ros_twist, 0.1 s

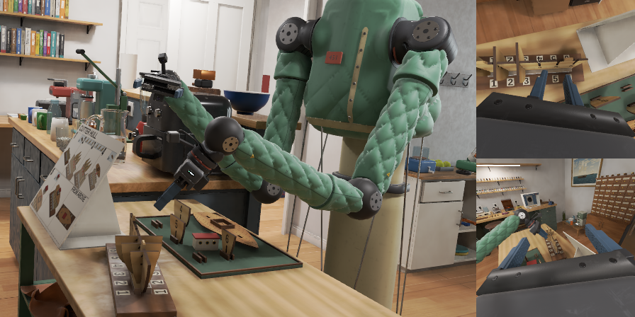R 679 -310 395, 78 63 -7, 63 -76 15, 110. L 918 -2 158, 40 -47 -79, -76 -65 0, 32. Base. Camera 1767 903 466, -77 -62 -15, -64 76 9

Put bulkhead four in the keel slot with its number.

right_twist: {linear: {x: 0.000, y: 0.000, z: 0.000}, angular: {x: 0.00, y: 0.00, z: 0.00}}
right_gripper: {position: 0.110}
left_twist: {linear: {x: -0.167, y: -0.121, z: -0.006}, angular: {x: -0.01, y: 0.08, z: -0.64}}
left_gripper: {position: 0.032}
cmd_vel: {linear: {x: 0.000, y: 0.000}, angular: {z: 0.00}}
